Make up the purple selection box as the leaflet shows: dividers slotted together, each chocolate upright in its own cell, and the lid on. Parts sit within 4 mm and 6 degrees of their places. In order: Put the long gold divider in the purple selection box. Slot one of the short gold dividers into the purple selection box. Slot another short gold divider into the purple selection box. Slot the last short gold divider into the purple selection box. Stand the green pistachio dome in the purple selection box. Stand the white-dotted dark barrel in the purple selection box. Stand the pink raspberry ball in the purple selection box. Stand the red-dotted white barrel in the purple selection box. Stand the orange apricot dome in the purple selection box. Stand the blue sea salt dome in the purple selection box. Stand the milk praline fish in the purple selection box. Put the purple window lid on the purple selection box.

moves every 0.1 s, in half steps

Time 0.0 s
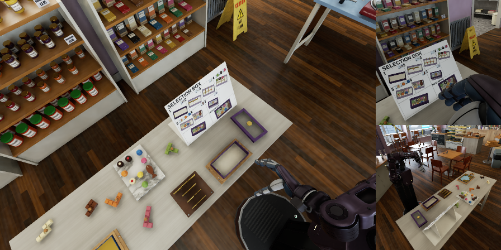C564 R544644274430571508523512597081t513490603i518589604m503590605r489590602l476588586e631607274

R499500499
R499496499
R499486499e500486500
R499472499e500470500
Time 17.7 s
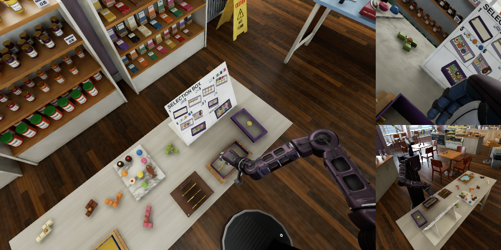C564 R530731308487599512431483570015t513525604i520553605m505553605r492534555l482533549e611662305

R398482448500482500500l501500501e413498486
R397492441500486500500e404502478
R401498437e399508468
R403502431
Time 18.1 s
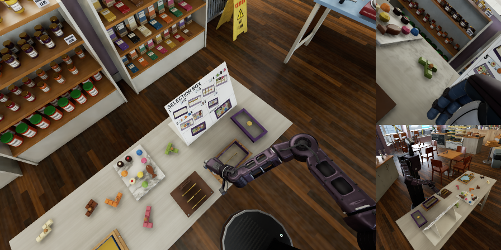C564 R510730297487599510425483565015t513525604i520553605m505553605r492534555l482533550e593662301

R407506429503502500500
R410510424503506500500
R413512421501510501500e403524431
R421514420500514500500e411522425
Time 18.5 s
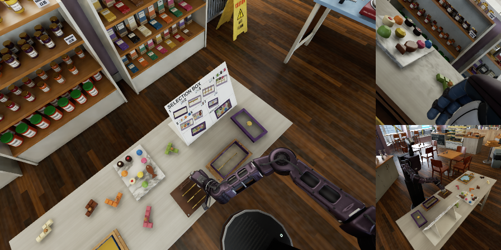C564 R493732283487599512428483568015t513525604i520553605m505553605r492534555l482533550e575667290

R430514425500514500500e420520422
R445512436501514501500
R459510452501512501500
R476506470
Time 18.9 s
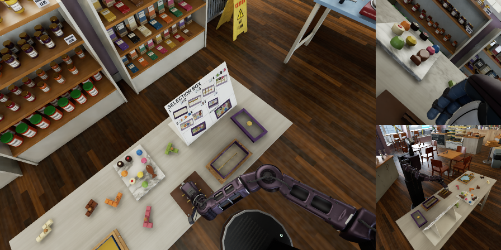C564 R482734272489599513435483574015t513525604i520553605m505553605r492534555l482533550e562670277

R489502485
hold
hold
hold
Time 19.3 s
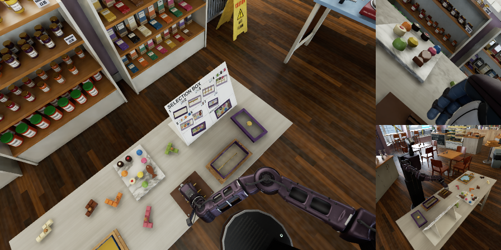C564 R482734271489599513435483574015t513525604i520553605m505553605r492534555l482533550e560671275

R501514499
R501530499
R501540499
R501538499
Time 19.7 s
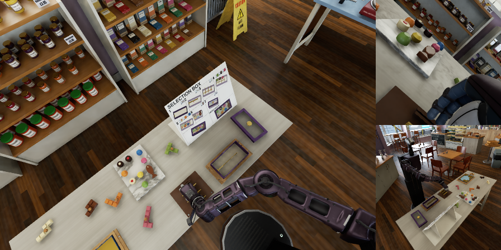C564 R482740272489599513435483574015t513525604i520553605m505553605r492534555l482533550e561674273

R501532499
R500528497e503528484
R500516497
R501508499
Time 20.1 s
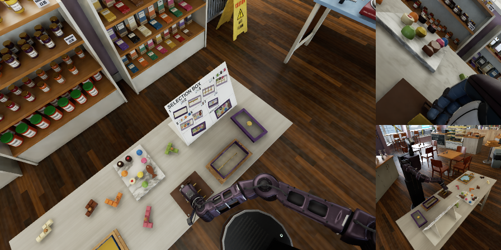C564 R481745272489599513435483574015t513525604i520553605m505553605r492534555l482533550e561679270

hold
hold
hold
Rt500504500i500495500m500495500
hold
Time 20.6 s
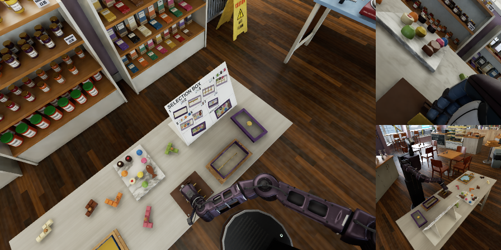C564 R482745272489599513435483574014t513526604i520552605m505552606r492534555l482533550e561679270

Rt500504500i500495500m500494500
Rt500504500i500495500m500494500
Ri500495500m500494500
Rt499504501i500495500m500495500
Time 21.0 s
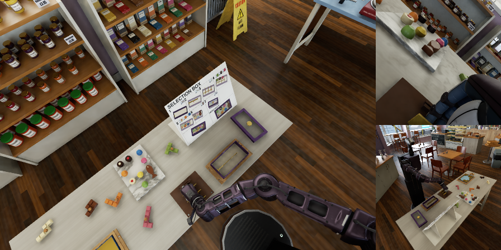C564 R482745272489599513435483574001t513531604i520545606m505544606r492534555l482533550e561679270

Rt499504500
Rt500505498i499497499m500497498
Rt502517492i497492496m499491494r500500498l500500498
Rt504527486i496487493m499487491
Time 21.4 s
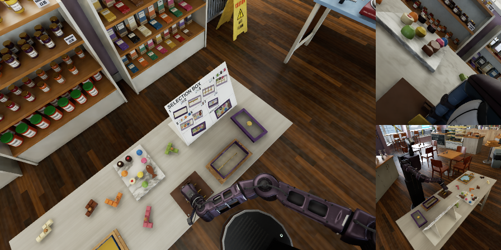C564 R482745272489599513435483574000t513533604i520543605m505542605r492534554l482533549e561679270

R500492497t504528485i496487493m499486491r500500497l500500498
R500478497i497486493l500500498e505498507
R501458499r500500498e504488517
R504444498r500500498l501500498
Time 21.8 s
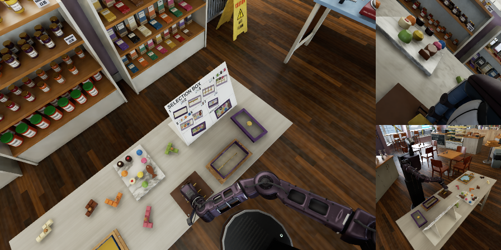C564 R482740272489599513435483574000t513534604i521542605m504542605r492534551l482533547e562678272

R520434499500496500500r500500498
R551434500500486500500
R581448506500476500500r499500498l500500498
R600470512500466500500e589472592
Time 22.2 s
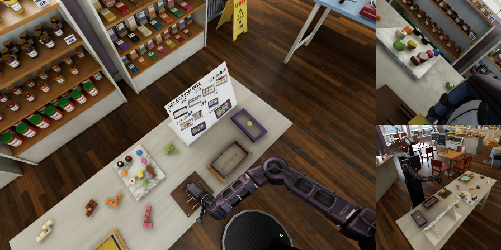C564 R489730272487598512429482568000t513534604i521542605m504542605r492534550l483533545e569672284

R601488519501460499500
R592498524500458497500t504527485r500501499l500501499
R581500527499458499500
R572504531499458499500
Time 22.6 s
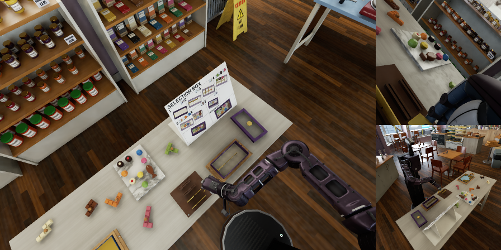C564 R509728277485598508412483545000t513534604i521542605m504542605r492535548l482534544e588668298

R564504534500458500500
R558506537500458500500r500501499l500501499
R553506537500458500500
R549508539499458499500
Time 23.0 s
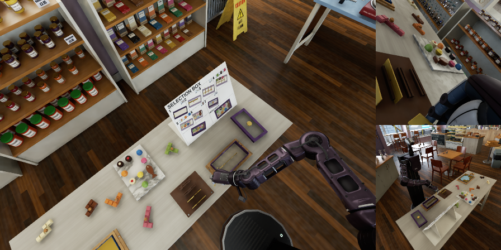C564 R520729284483598504403482518000t513534604i521542605m504542605r492535547l482535543e604663304

R544508540499458499500
R542508540500458500500
R539508541500458500500
R537508542500458500500
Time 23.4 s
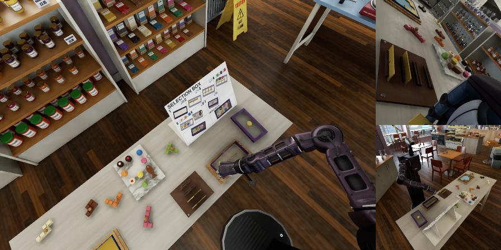C564 R528731292483598499402483491000t513534604i521542605m504542605r492535547l482535543e611655306

R535508542500460500500
R530506538500464500500
R523504531499470499500e473466497
R517504523499478499500
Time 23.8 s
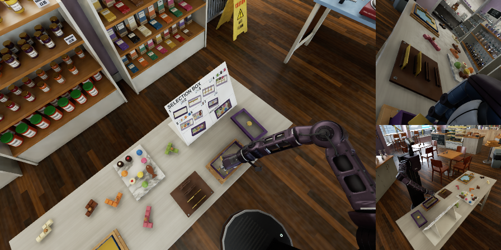C564 R533732300483598494407482469000t513534604i521542605m504542605r492535547l482535543e606645307

R512504514500486497500
hold
hold
hold
hold
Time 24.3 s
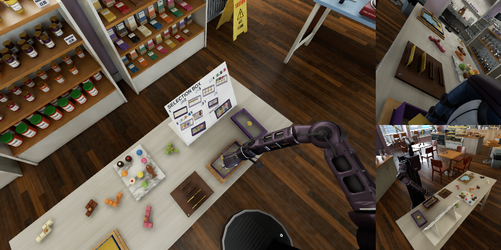C564 R535733301484599494408483465000t513534604i521542605m504542605r492535547l482535543e605644306

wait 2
R498498496
hold
Ri495485492r500501500
hold
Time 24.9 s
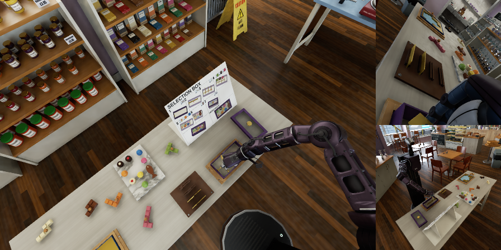C564 R534733301484599494408483465000t513534604i519543605m504542605r492536547l482535543e605644306

hold
R500512497501498499500
R499522499503494494500
R500522500503488494500
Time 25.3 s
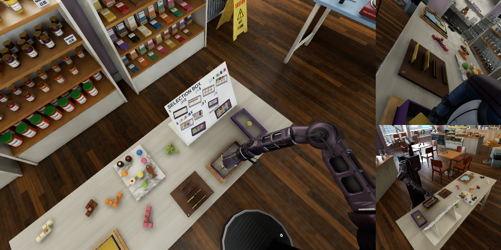C564 R534736301486599494408485463000t513534603i518543605m504542605r492536547l482535543e603645306

R501512501501480496500
R506504500501472499500
R507500501500468500500
R507500501500468500500
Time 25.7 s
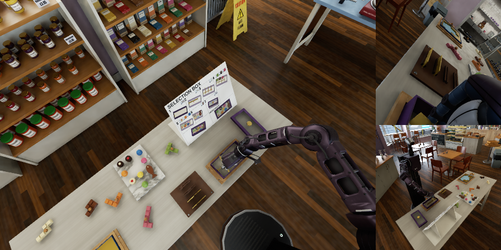C564 R535737302488599492416486447000t513534603i518543605m504542605r492536547l482535543e599646305

R504500501500470500500
R503500500500476500500e517532502
R503502500500482500500
R504508501
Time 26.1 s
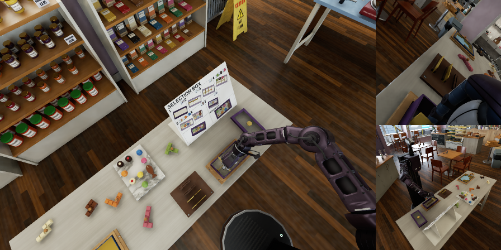C564 R536737302490599490425486435000t513534603i518543605m504542605r492536547l482535543e599651305

R501510499
R498514496e504520498
R497516497e504524498
R500518497e504526498
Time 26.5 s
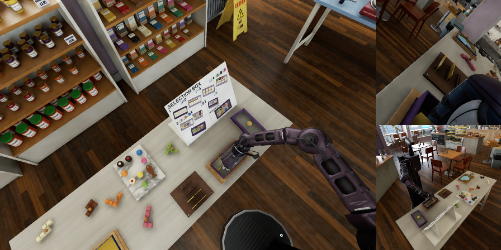C564 R536740302490599490426486435000t513534603i518543605m504542605r492536547l482535543e600654305

R500520497e503524497
R501518499e503522497
R501518496e503522497
R500512497
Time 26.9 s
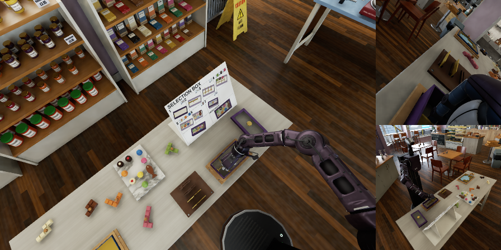C564 R536744302490599490426486435000t513534603i518543605m504542605r492536547l482535543e600658304

Rt503526486i497485493m499486492
hold
hold
hold
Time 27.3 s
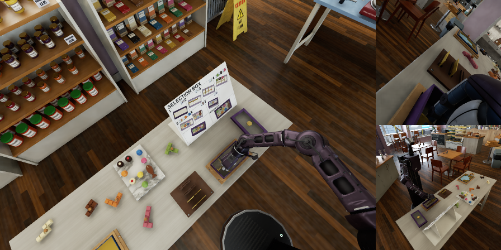C564 R536744302489599490426486435000t513534603i521543605m506542605r492536547l482535543e600659304

Rt500514494i497492497m499493496
Rt499500500i499500500m499500500
Rt500498500i500502500m500502500
Rt500497500i501505500m500504500
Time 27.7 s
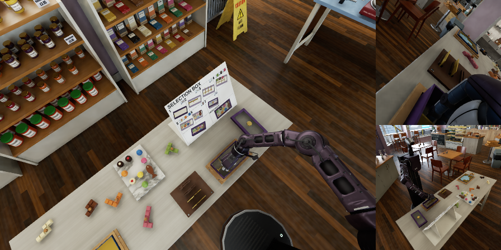C564 R536744302490599490426486435000t513531604i521545606m506544605r492536547l482535543e600659304

Rt500493500i501510500m500511500r500500501l500500501
Rt500492500i499509499r500500503l501498502
Rt500496501i499505500m499506500r500499504l500498504
Ri498501500r500498506l500499503
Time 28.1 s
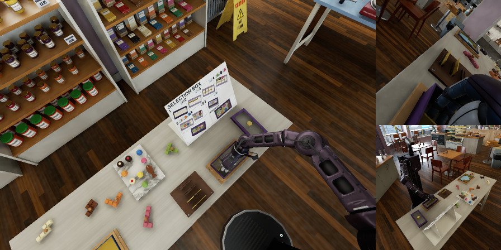C564 R536744302490599490426486435016t513525604i521553605m505553605r492535551l482533546e600659304

R500490497
R500474497r500499503l500500503e513486506
R500456494500502500500l500500502e523474510
R494438489500508500500r500500501e533460511
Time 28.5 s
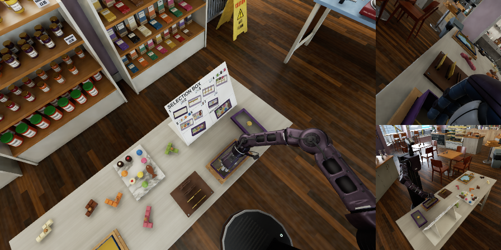C564 R536739302490599490425486435016t513525605i520553605m505553605r492534555l482533549e602657305

R485436478500516500500l501500501e526454510
R474450466500528500500
R468470458500536500500
R465484455500540500500l500500501
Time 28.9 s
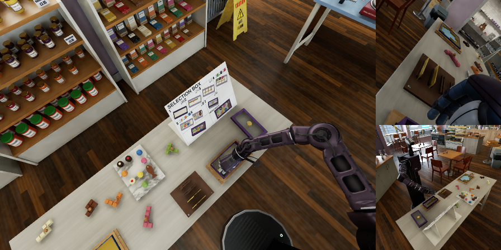C564 R532731297488599492416486448016t513525605i520553605m505553605r492534555l482533549e605648306

R464492454499542501500
R462496452500542503500
R462498455500542503500
R461498457501540501500
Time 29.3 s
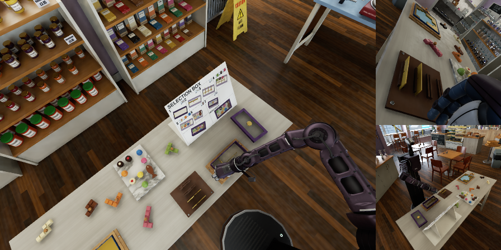C564 R524730288486599496405485473016t513525605i520553605m505553605r492534555l482533550e600644305

R461498459500540500500
R458500460500540500500
R457502461501542501500e453514484
R456502462501542501500e458524484
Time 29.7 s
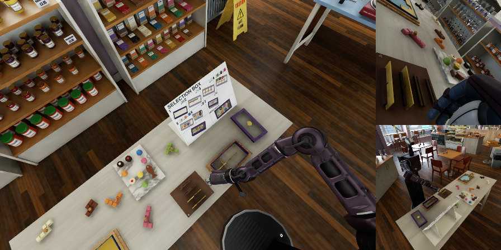C564 R515730281485599500401485503016t513525605i520553605m505553605r492534555l482533550e590643302

R457502464501542501500e458534481
R456504465500540503500e459538479
R455504467501540501500e452538473
R455506467501542501500
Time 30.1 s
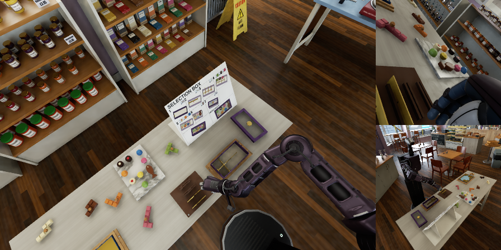C564 R507731275485599505406484530016t513525605i520553605m505553605r492534555l482533550e581650298

R452506467501542501500
R452508467501540501500
R450508468501540501500e448544453
R450508468501540501500e452550448
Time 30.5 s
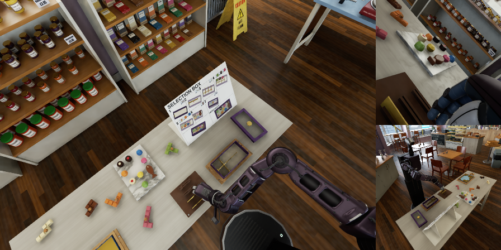C564 R497733269486599509418483554016t513525605i520553605m505553605r492534555l482533550e570657290

R453508471501540501500e451540444
R456506474501536501500e450530441
R464506478501530501500e456518447
R472506483500522500500e468510458
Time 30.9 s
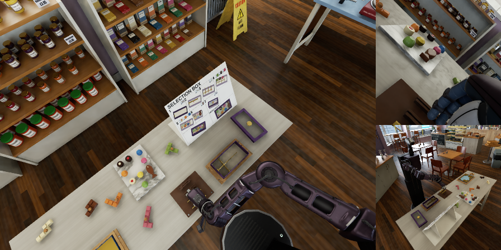C564 R489734265488599512432483571016t513525605i520553605m505553605r492534555l482533550e561664279

R483502490501514501500e476500470
Re491502486
hold
R501500499500500500500
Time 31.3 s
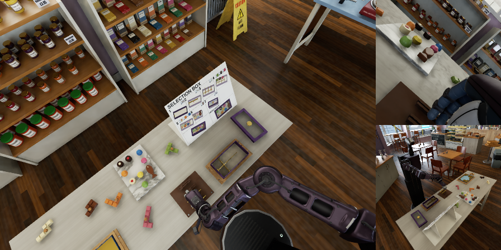C564 R488734264489598513435482574016t513525605i520553605m505553605r492534555l482533550e558664275

hold
R500502497
R500514497
R500528497
R501538499e508540491
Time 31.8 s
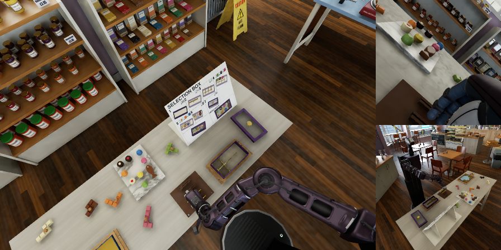C564 R488737264489598513435483574016t513525605i520553605m505553605r492534555l482533550e558666274

R501538499e508540491
R501534499e508536491
R500528497e507528490
R501518496
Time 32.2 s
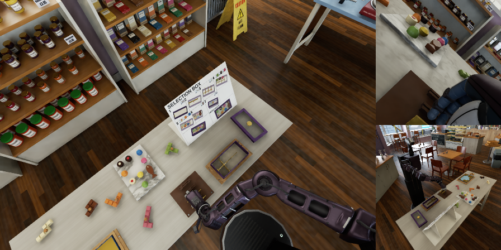C564 R488744264489599513435483574016t513525605i520553605m505553605r492534555l482533550e560673273

hold
R501500499
hold
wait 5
Rt500506500i500495500m500495500
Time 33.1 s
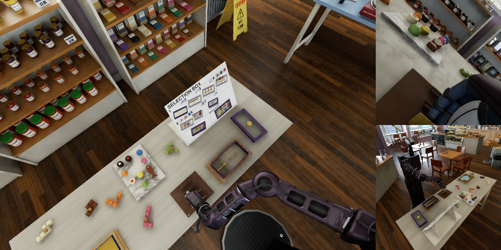C564 R488745264489598513435483574015t513525605i520553605m505553605r492534555l482533550e560674272

hold
Rt500506500i500495500m500495500
R501500499t499506500i500495500m500495500
Rt499506500i500495500m500495500
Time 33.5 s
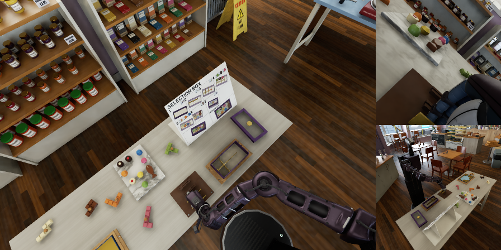C564 R488745264489598513435483574001t513533605i520546606m505546606r492534555l482533550e560674272

Ri500495500m500495500
R501492499t501508497i499497498m500497498
R500478500t502519491i498492496m499493495r500500498l500500498
R500460500t504529484i497487493m499488492
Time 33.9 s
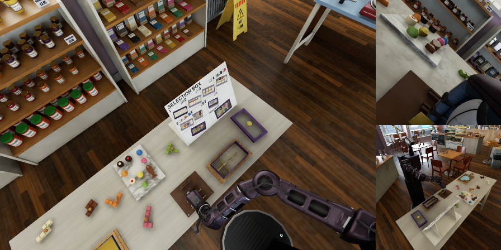C564 R488743264489598513435483574000t512535605i520545605m505545605r492534555l482533550e560673273

R503442500t504529483i497486493m499487492r500500497l501500498
R520434508500494500500i495485493m500486492l501500498
R546432520500486500500i493488494r500500498e539446568
R574448538500476500500t505529484r500500498l500500498e566446587
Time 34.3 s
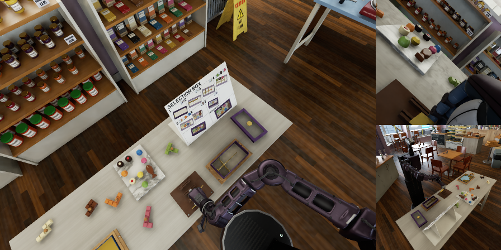C564 R493730267487598513431482570000t512536604i517545605m504545605r492534552l483533547e564666281

R593468549500468500500i497485493r500500498l500500498e592454595
R602488555499462499500e608462590
R596496555499458499500t504528485i499483492m500488493r500500498l500500498
R585500555501458499500
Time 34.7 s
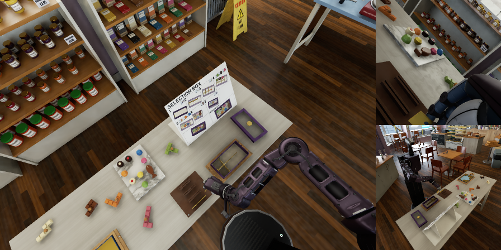C564 R509728276485598509418482554000t514536604i522544605m504544605r492534550l482533545e582658297

R575502554501458499500
R566504552500458500500t503529484i495485493r499501499l500501499e597472536
R562504551499458499500
R559506551499458499500
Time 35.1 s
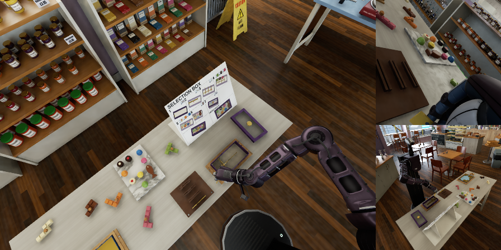C564 R524728288483598505405483526000t513536604i520544605m504544605r491535548l482534543e602653305

R555506550500458500500
R552508550500458500500i496484492r500501499l500501499
R548510549500458500500
R545510549500458500500
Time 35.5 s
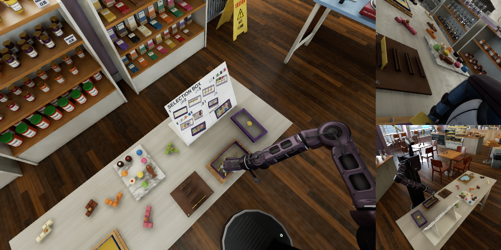C564 R534730297482598500402482498000t513536604i519545605m504544605r491535547l482535542e614649307

R542510549500458500500
R539508546499460499500
R534508539499464499500
R527508533500470500500
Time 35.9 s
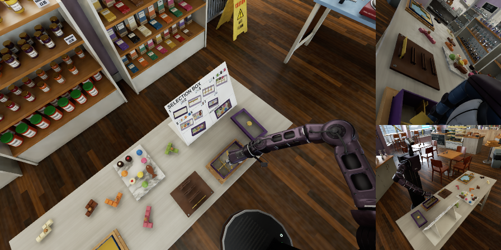C564 R541732306483598495405482473000t513536604i519545605m504544605r491535547l482535542e616647307

R521506524501476499500e500512500
R513504515501484499500
hold
hold
